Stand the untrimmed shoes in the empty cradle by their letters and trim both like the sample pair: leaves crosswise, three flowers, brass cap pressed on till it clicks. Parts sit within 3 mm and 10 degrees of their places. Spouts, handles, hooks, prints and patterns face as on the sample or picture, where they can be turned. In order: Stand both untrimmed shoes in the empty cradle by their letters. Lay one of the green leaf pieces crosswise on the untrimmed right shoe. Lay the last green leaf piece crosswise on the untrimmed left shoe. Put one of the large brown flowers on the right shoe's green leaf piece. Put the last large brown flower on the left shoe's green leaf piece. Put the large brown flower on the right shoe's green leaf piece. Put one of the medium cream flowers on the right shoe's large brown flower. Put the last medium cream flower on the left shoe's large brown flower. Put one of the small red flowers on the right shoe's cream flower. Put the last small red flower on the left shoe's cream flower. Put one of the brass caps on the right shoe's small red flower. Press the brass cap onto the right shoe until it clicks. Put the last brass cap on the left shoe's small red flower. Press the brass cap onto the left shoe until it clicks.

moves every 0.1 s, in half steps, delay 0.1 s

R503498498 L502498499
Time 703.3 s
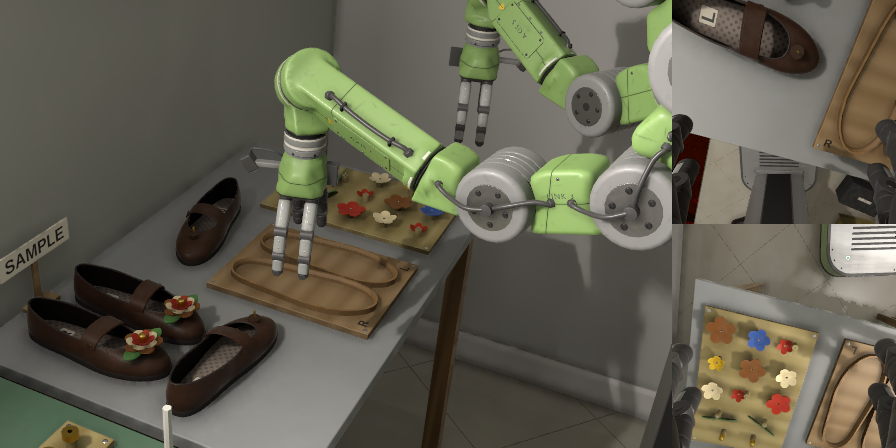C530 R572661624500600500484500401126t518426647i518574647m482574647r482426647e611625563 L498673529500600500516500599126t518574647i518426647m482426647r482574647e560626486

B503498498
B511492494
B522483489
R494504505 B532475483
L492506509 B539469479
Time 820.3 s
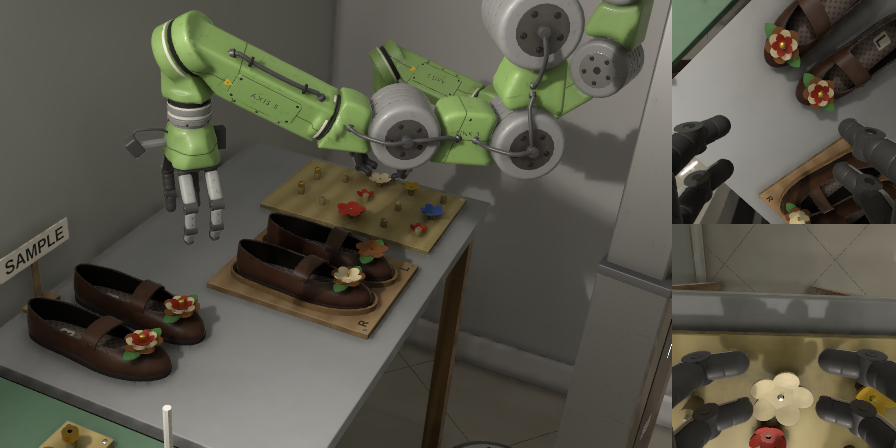C530 R539717676504600498593496464043t518471630i518530631m482529631r482470631e601657633 L458662525500600500459500591077t518547647i518453647m482453647r482547647e531625531

hold
R503498499t500503500i500497500m500497500r500503500
Rt500501500i500498500m500498500r500502500
Rt500501500
hold
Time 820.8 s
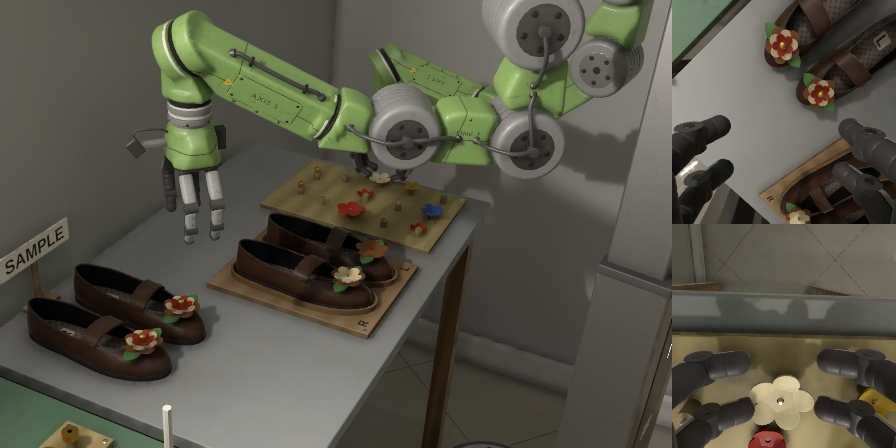C530 R539718676504600498593496464040t518472630i518528631m482528631r482472631e601657633 L458662525500600500459500591077t518547647i518453647m482453647r482547647e531625531

Ri500499500m500498500r500502500
Rt500501500i500498500
Rt500500499
Rt500499500r500501499
Rt500499500
hold
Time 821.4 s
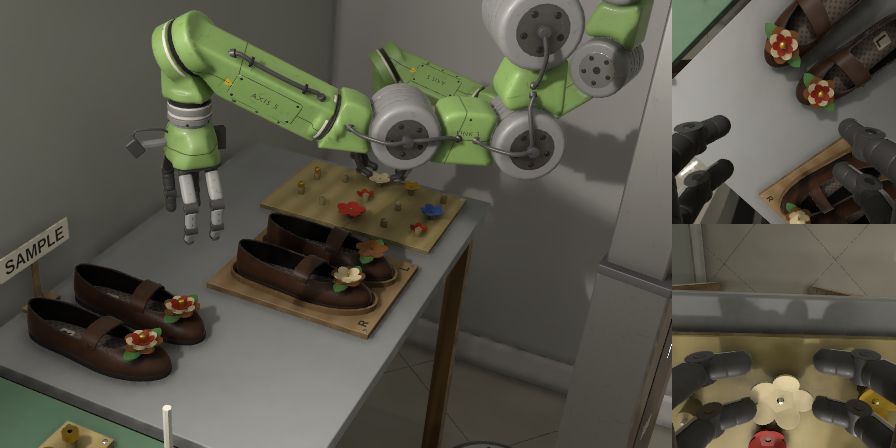C530 R539718676504600498593496464038t518473630i518527631m482527631r482473631e601657633 L458662525500600500459500591077t518547647i518453647m482453647r482547647e531625531

hold
hold
R502496501
R502492501
R503488499t500502500i500499500r500502500
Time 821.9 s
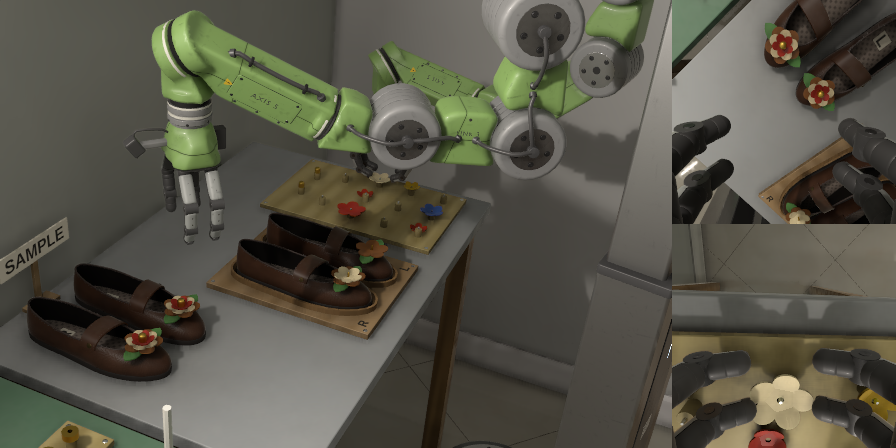C530 R539718676504600498593496464039t518472630i518526631m482527631r482473630e601657633 L458662525500600500459500591077t518547647i518453647m482453647r482547647e531625531

R503486499m500499500r500502500
R503478495
R502468487i500499500m500498500
R501468462
R501476436500502500500t500501500m500499500
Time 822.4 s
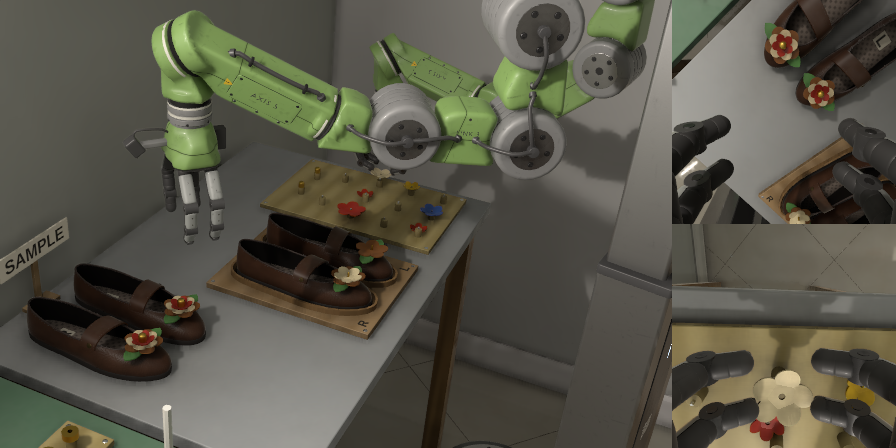C530 R539713675504600498593496464036t518474630i518525630m482526631r482474630e601656632 L458662525500600500459500591077t518547647i518453647m482453647r482547647e531625531

R500484420m500501500
R501488413499502502500m500501500
R501490409499504502500
R501490409i500501500
R500490411499502502500
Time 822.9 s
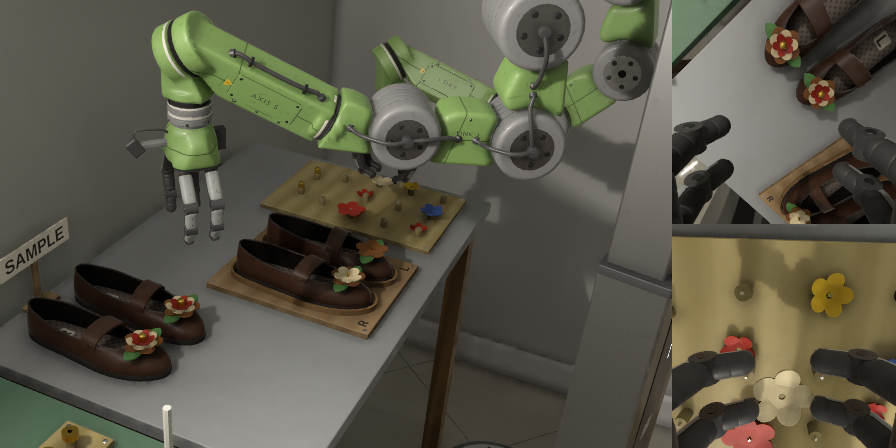C530 R539708653503600499592497462035t518474630i518525630m482526631r482475630e607658623 L458662525500600500459500591077t518547647i518453647m482453647r482547647e531625531

R502490411499502502500
R502490411499502502500
R500490411499502502500
R500492411
R502490411499502502500
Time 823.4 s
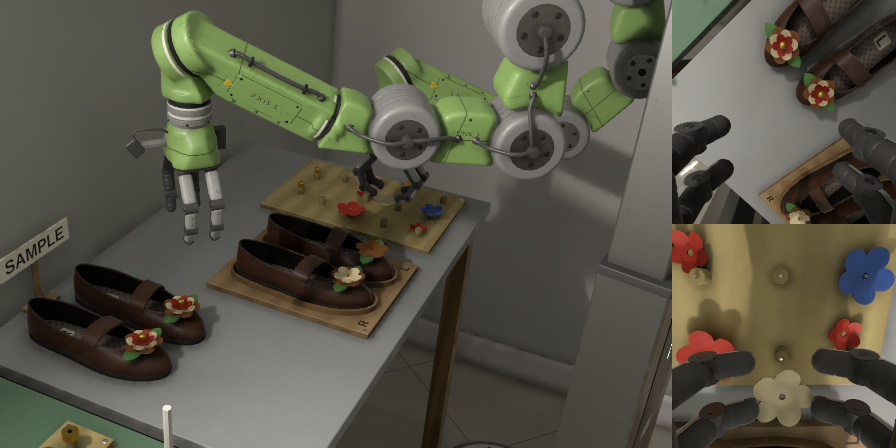C530 R538706631501600500592499460035t518475630i518526630m482526631r482475630e612659617 L458662525500600500459500591077t518547647i518453647m482453647r482547647e531625531

R503490414
R501492422499502502500
R501494440
R503494459498502499500
R501496480
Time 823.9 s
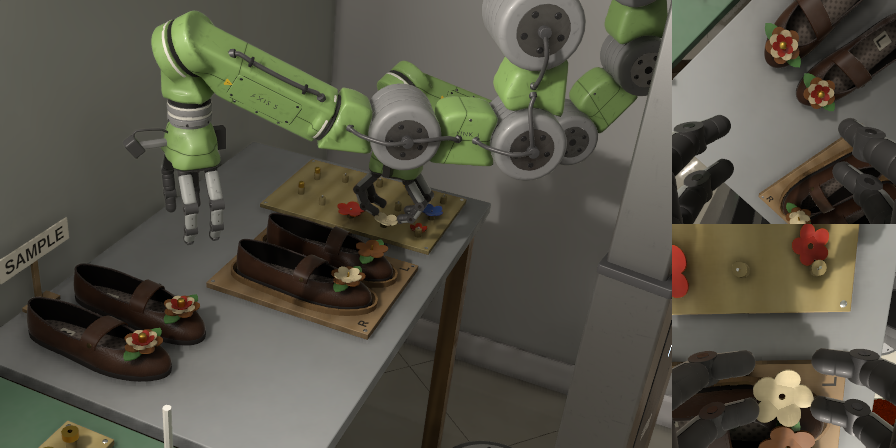C530 R538704606500600501591501459035t518475630i518526630m482526631r482475630e613660614 L458662525500600500459500591077t518547647i518453647m482453647r482547647e531625531

hold
hold
R504498502
hold
R499500493
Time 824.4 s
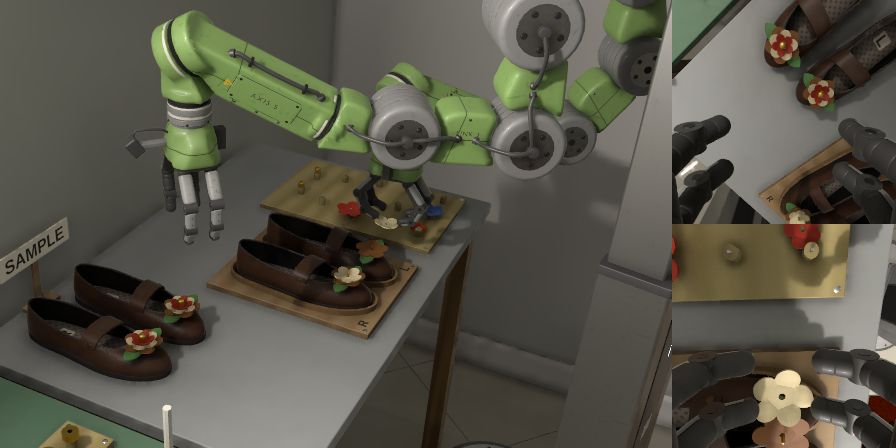C530 R538703604500600500591500458035t518475630i518526630m482526631r482475630e612659613 L458662525500600500459500591077t518547647i518453647m482453647r482547647e531625531

R493502483
R490502475
R489502472
R489502472
R489502472
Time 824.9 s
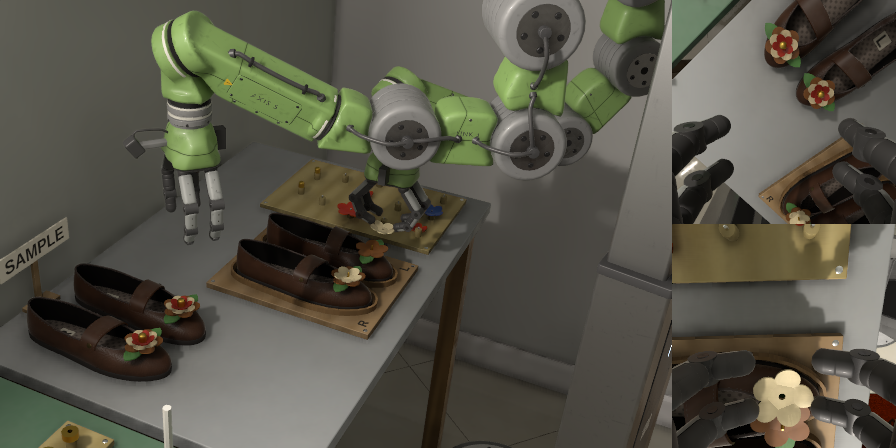C530 R535704599501600500591500458035t518475630i518526630m482526631r482475630e609659612 L458662525500600500459500591077t518547647i518453647m482453647r482547647e531625531

R490502475499498502500
R490504475
R490504475
R491502478
R496506487
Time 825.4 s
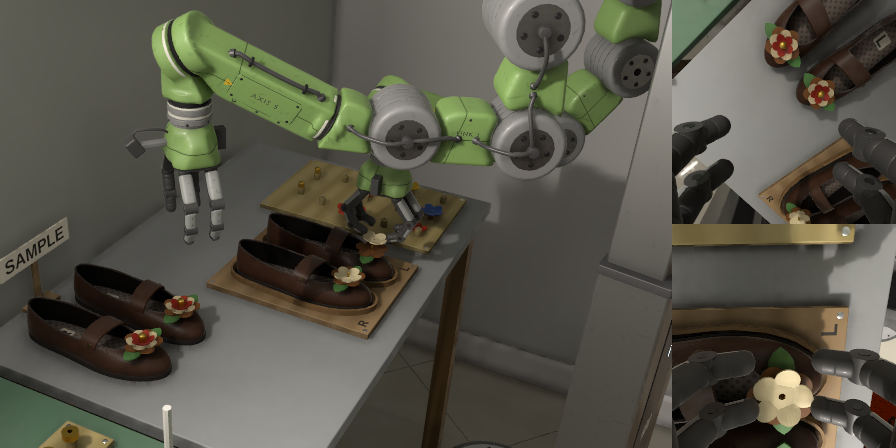C530 R532705591500600500591500459035t518475630i518526630m482526631r482475630e605659610 L458662525500600500459500591077t518547647i518453647m482453647r482547647e531625531

R500508496
R504508500
hold
hold
R502500501
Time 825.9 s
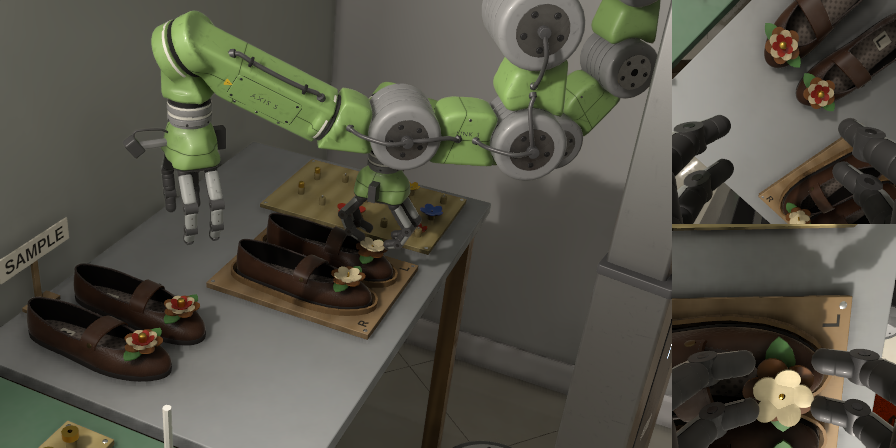C530 R531707590500600500591500459035t518475630i518526630m482526631r482475630e604660609 L458662525500600500459500591077t518547647i518453647m482453647r482547647e531625531

R500504500
R500506500t500497500i500503500m500503500r500497500
R502504501t500496500i500504500m500504500r500495500
Rt500496500
hold
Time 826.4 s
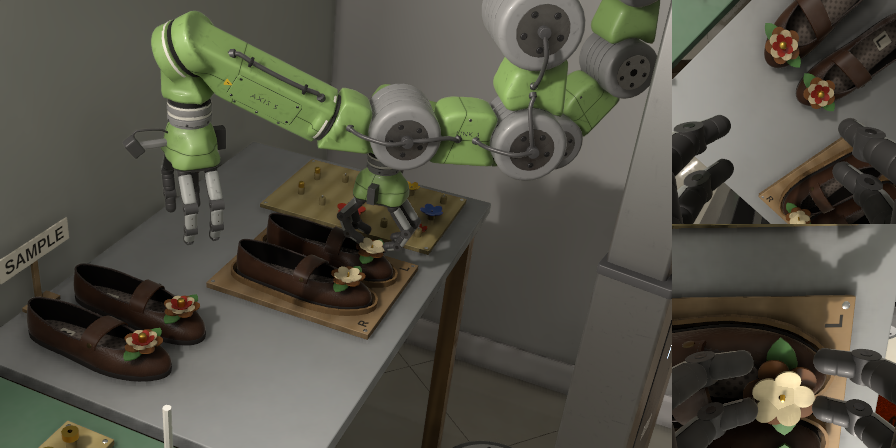C530 R531708590500600500591500459040t518472630i518528631m482528631r482473630e604660609 L458662525500600500459500591077t518547647i518453647m482453647r482547647e531625531

hold
hold
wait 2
R502484501
R503474504
R512478517
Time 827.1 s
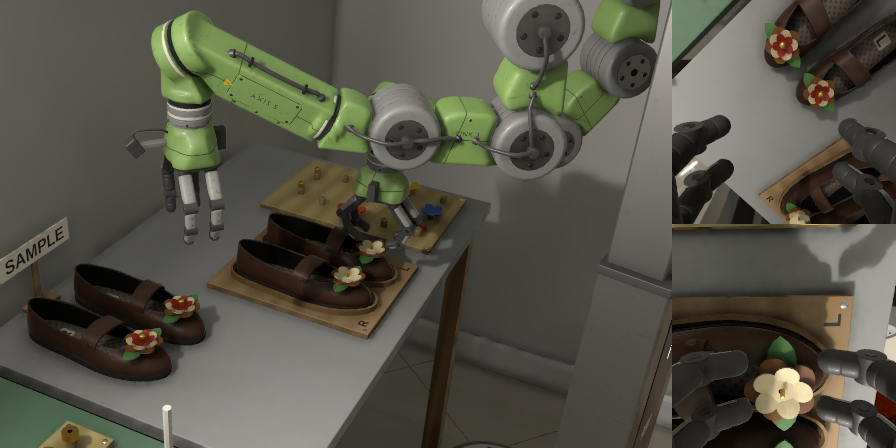C530 R531706590500600500591500459044t518470630i518530631m482530631r482470630e604660609 L458662525500600500459500591077t518547647i518453647m482453647r482547647e531625531

R524490532
R538496555
R548502573t500504500i500497500m500497500r500502500
R555512583500502500500t500503500i500498500m500498499
R555522583t500505499i500495498m500495498r500505499
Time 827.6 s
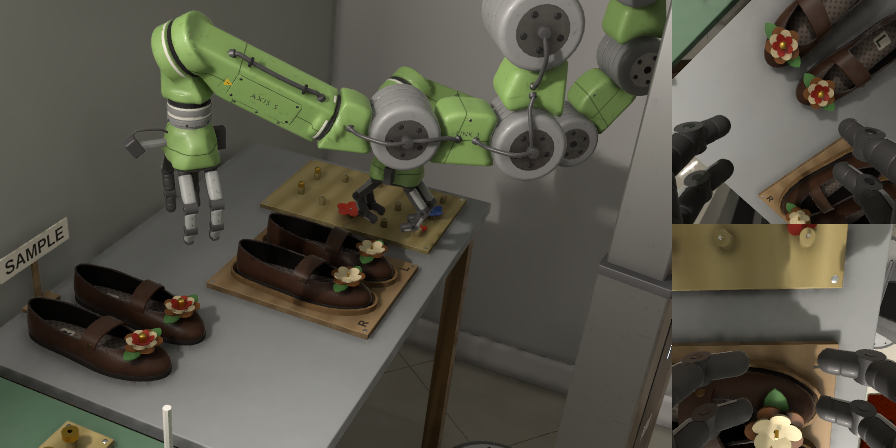C530 R538704601500600499591500459043t518471630i518529631m482530631r482470630e613660613 L458662525500600500459500591077t518547647i518453647m482453647r482547647e531625531

R552532580t500502500i500498500m500498500r500504500
R545536572i500497499m500497499r500502499
R534532553t500499501i500500501m500500501r500501501
R523522534t500499500i500498500m500498500r500502500
R514510516t500502499i500495499m500495499r500506499
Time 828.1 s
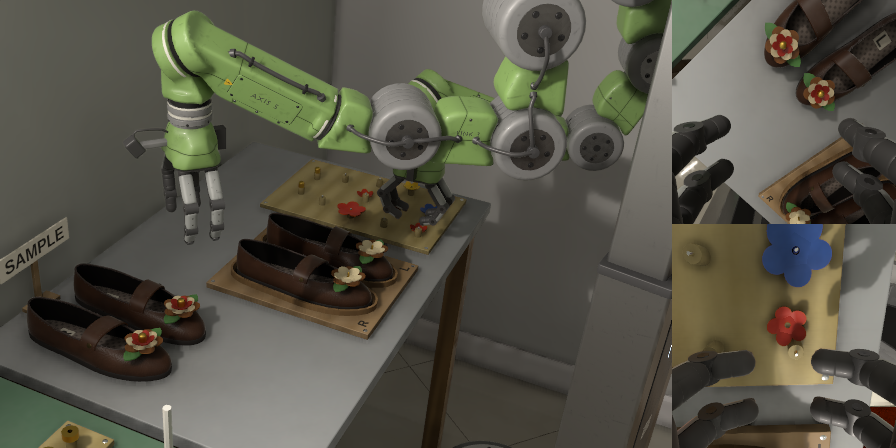C530 R550712621500600499591500458035t518475630i518525630m482525630r482474630e626662615 L458662525500600500459500591077t518547647i518453647m482453647r482547647e531625531

R506502505t500501500i500500501m500500501r500500501
Rt500500501m500501501
Rt500499501i500503501m500503501r500497501
R502500501
R502512501503502504500
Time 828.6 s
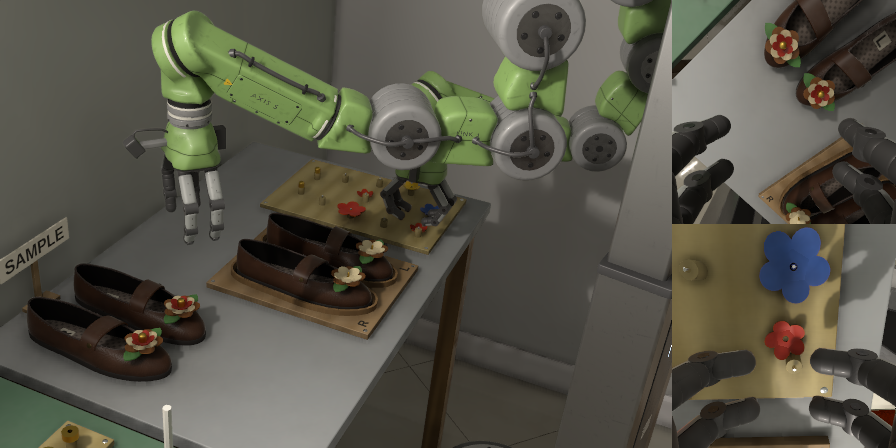C530 R552713623500600500591500458034t518475631i518525631m482525631r482475631e628662615 L458662525500600500459500591077t518547647i518453647m482453647r482547647e531625531

R503524499504502506500
R503528499504500506500
R503528499502500505500
R502524501
R502520501
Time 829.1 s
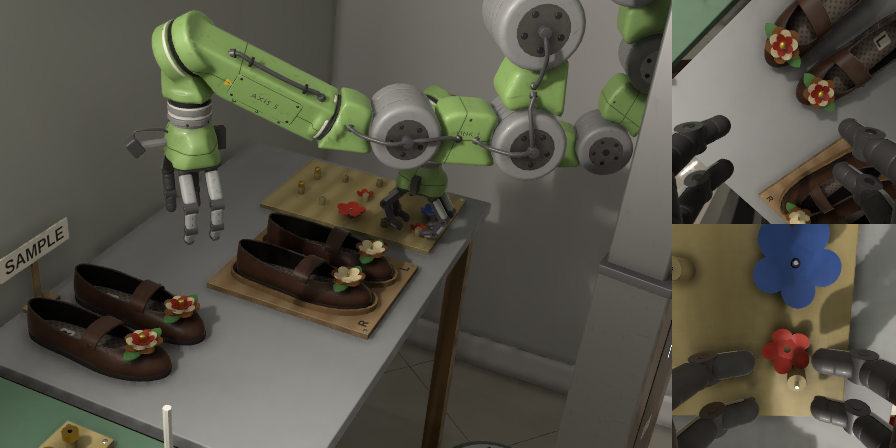C530 R552720623496600502590505457035t518474631i518526631m482526631r482474631e631664615 L458662525500600500459500591077t518547647i518453647m482453647r482547647e531625531

hold
R503502499
hold
Rt500505500i500495500m500495500r500505500
Rt500503499i500498499m500498499r500502499
Rt500503500i500498500m500498500r500502500
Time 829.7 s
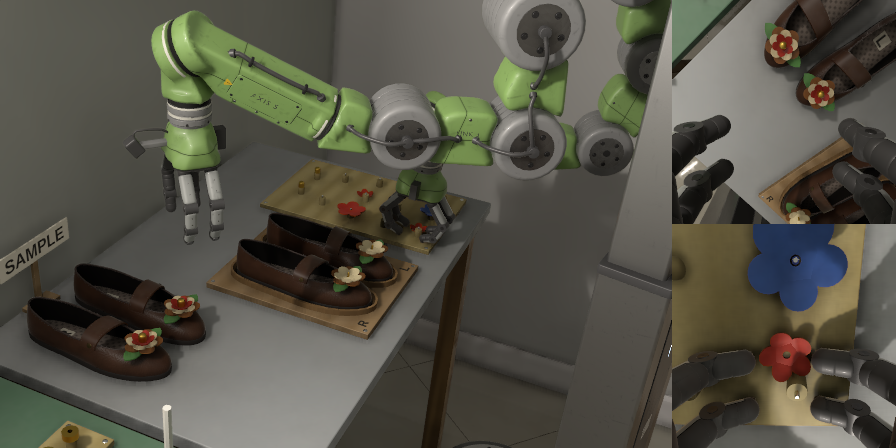C530 R551722623496600502590505457035t518474631i518526631m482526631r482474631e631664615 L458662525500600500459500591077t518547647i518453647m482453647r482547647e531625531

Rt500499500i500499500m500499500r500501500
Rm500499500r500501500
hold
Rt500501500i500498500m500499500r500501500
hold
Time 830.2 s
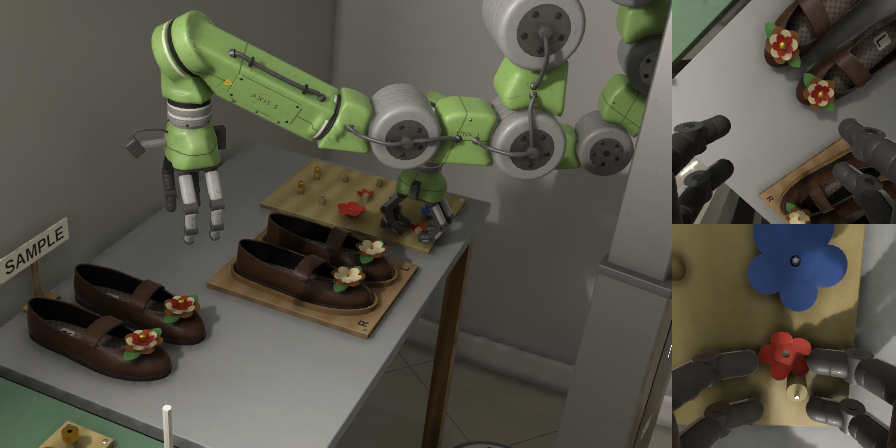C530 R551722623496600502590505457030t518477631i518523631m482523631r482478630e631664615 L458662525500600500459500591077t518547647i518453647m482453647r482547647e531625531

Rm500499500r500501500
Rm500499500r500501500
hold
Rm500499500r500501500
hold
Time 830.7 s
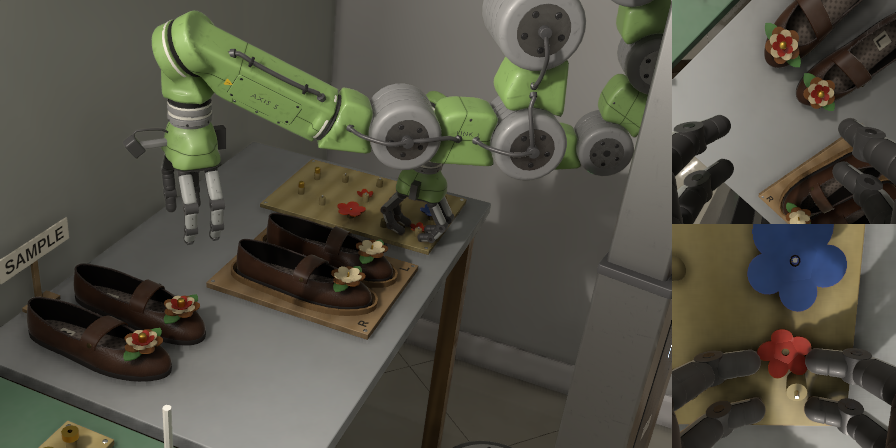C530 R551722623496600502590505457028t518478631i518522631m482521630r482479630e631664615 L458662525500600500459500591077t518547647i518453647m482453647r482547647e531625531

Rt500499500i500501500m500502500r500498500
Rt500497500i500503500m500504500r500496500
Ri500504500
Ri500503500r500497500
hold
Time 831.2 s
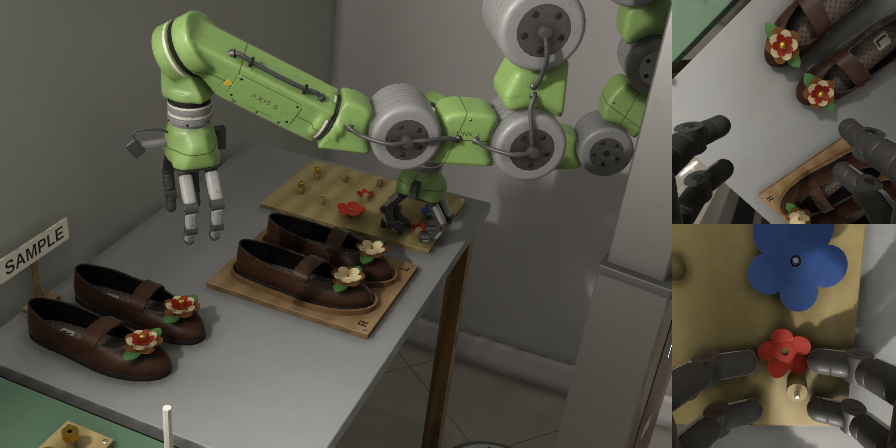C530 R551722623496600502590505457032t518476631i518524631m482524630r482476630e631664615 L458662525500600500459500591077t518547647i518453647m482453647r482547647e531625531

hold
hold
R503500504500512500500
R501500507500526500500
R499498506500522500500
R501498503500510500500
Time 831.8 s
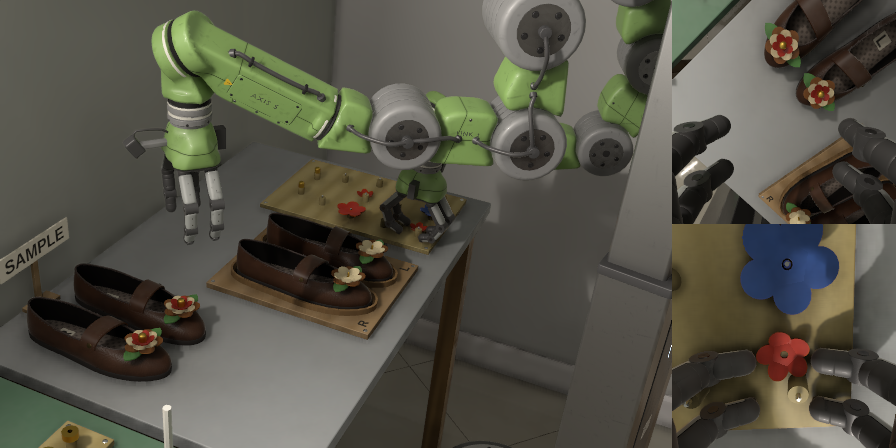C530 R551722624496600502586505449034t518475631i518525631m482525630r482475630e631664615 L458662525500600500459500591077t518547647i518453647m482453647r482547647e531625531

hold
hold
Rt500503500i500499500m500499500r500501500
Rt500502500
Rt500502500i500498500
Rt500503500i500497500m500497500r500503500
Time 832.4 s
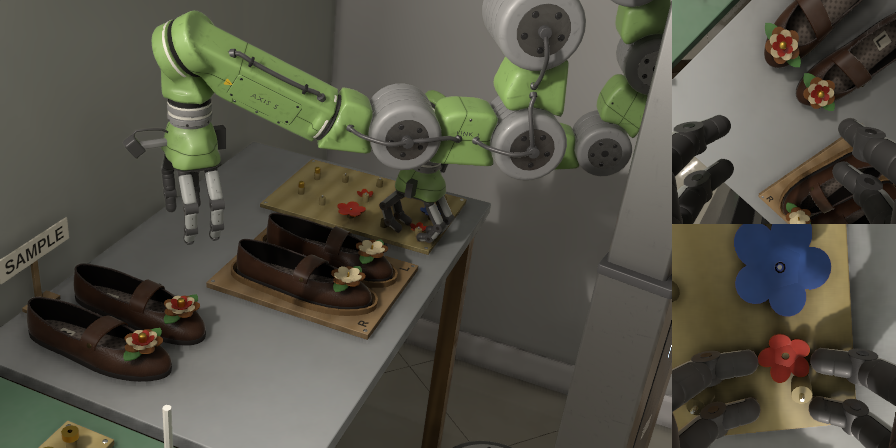C530 R551722624496600503584505445033t518476631i518525631m482525630r482475630e631665615 L458662525500600500459500591077t518547647i518453647m482453647r482547647e531625531

Rt500500499i500499500m500499500r500501500
Ri500499500m500499500r500501500
Rm500499500r500501500
Ri500499499
Rt500501501
